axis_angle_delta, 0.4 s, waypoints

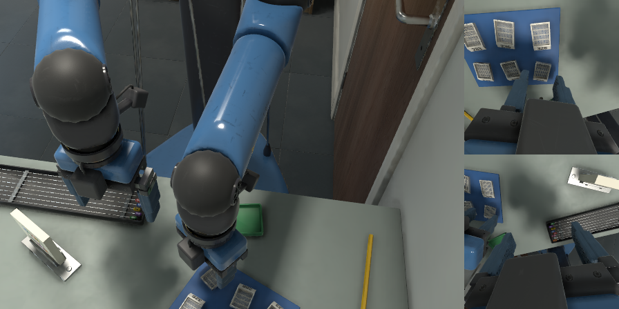R 510 44 928, 0 0 -100, 0 -100 0, 94. L 527 188 828, 0 0 -100, -53 -85 0, 42. Camera 788 288 1457, -60 -16 -78, -25 97 0

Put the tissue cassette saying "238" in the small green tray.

right position: 0.0 0.0 0.0
left position: 0.0 0.0 -3.0; rotation: -0.12 -0.98 0.15 0.1
